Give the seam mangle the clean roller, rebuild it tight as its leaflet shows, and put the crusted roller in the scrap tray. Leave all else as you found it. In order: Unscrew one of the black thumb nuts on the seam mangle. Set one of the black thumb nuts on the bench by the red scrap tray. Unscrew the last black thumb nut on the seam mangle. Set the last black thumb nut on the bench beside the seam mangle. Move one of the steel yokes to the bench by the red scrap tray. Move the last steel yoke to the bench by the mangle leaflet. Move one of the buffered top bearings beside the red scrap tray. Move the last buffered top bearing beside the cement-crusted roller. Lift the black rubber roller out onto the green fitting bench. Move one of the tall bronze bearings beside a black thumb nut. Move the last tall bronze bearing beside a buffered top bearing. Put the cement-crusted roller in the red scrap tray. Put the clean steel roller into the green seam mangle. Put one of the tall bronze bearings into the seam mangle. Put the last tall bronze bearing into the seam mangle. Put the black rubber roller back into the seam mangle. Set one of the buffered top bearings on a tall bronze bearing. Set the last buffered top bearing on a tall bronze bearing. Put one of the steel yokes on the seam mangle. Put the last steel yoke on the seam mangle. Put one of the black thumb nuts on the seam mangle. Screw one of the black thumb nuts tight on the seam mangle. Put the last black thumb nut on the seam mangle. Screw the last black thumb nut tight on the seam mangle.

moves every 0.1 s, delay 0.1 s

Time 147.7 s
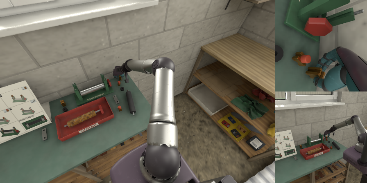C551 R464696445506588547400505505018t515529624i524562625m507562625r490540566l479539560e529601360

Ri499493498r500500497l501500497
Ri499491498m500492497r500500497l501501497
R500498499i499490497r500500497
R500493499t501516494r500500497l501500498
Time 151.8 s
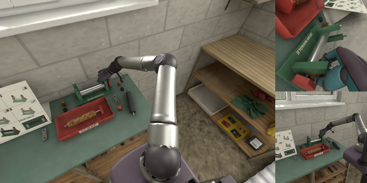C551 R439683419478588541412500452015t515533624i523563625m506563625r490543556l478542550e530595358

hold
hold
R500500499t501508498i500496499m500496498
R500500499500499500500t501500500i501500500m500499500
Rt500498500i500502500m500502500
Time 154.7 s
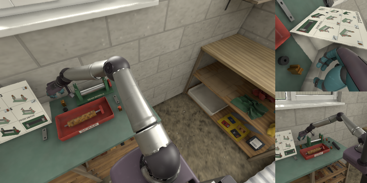C551 R371676382475588540413497451024t515527624i524567625m507566625r490540566l479539560e482590348

R498528498
R500518498
hold
hold
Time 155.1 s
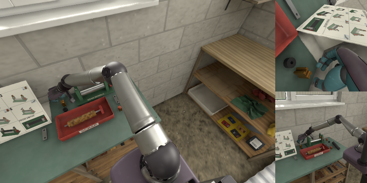C551 R369685380475588540413497451024t515527624i524567625m507566625r490540566l479539560e479597348

hold
hold
R502499500
hold
R503499501
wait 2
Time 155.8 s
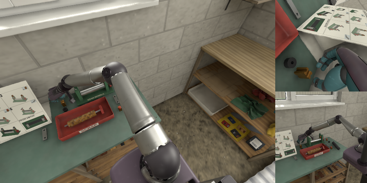C551 R369685381474588540413497451024t515527624i524567625m507566625r490540566l479539560e479598349

hold
R502507500t500495501i500505500m500505500
R502516500500499500500
R502523500
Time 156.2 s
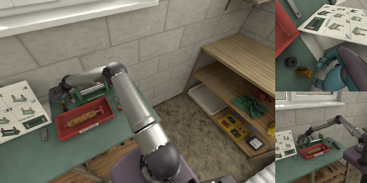C551 R370686381474588540413497451029t515525624i524569625m507569625r490540566l479539560e479598349

R502525500t500498500
R502522499
R502516499
R501509499
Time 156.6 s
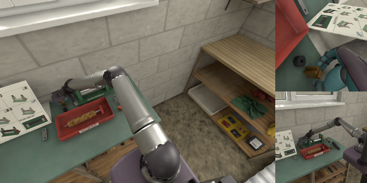C551 R370695381474588539413497450034t515522625i524571625m507571625r490540566l479539560e478604350

R501503500
hold
hold
hold
Rt500511500i500488500m500489500
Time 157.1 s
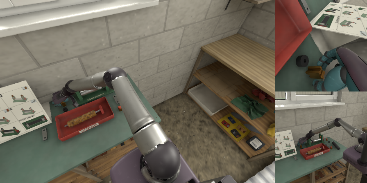C551 R370696381474588539414497450034t515522625i524571625m507571625r490540566l479539560e478606351

Rt500506499i500498499m500498499
Rt500504500i500496500m500496500
Rt500504500i500499500m500495500
Rt500503500i500501500m500496500
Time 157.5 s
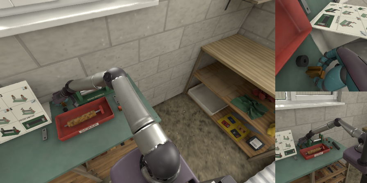C551 R370696381474588539414497450023t515529624i524567625m507566625r490540566l479539560e478606351

Rt500504500
Rt500504499i499497500m499497499
Rt501510497i499492499m499494498r500501498l500500498
Rt502516494i499489497m499490496r500500497
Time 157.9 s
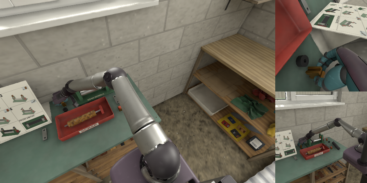C551 R370696381474588539414497450018t515532624i523565625m506564626r490540566l479539560e478606351

Rt501516494i499491497l501500497
Rt501517494i499491497m500490496r500500497
Rr500500497l501501497
R501493499
R501485499r500500497l500500498
